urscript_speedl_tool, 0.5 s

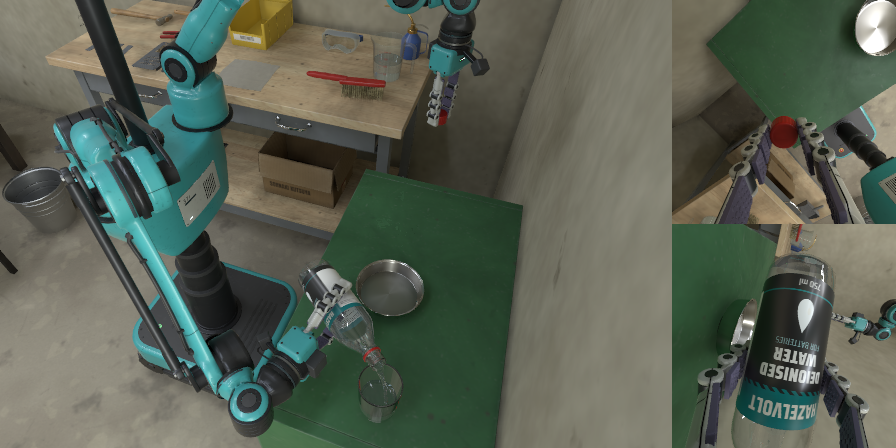R 12 722 470, 58 4 81, -4 -100 8, 73. L 232 556 858, 0 100 0, -71 0 -71, 33. Camera 847, 0 73 68, 100 0 0

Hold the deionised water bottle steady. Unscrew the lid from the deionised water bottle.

speedl(in_tool([-0.001, 0.001, 0.001, -0.02, 0.00, 0.01]), a=5) # right
rq_move(117) # right
speedl(in_tool([0.000, 0.000, 0.000, 0.00, 0.00, 0.00]), a=5) # left
rq_move(204) # left
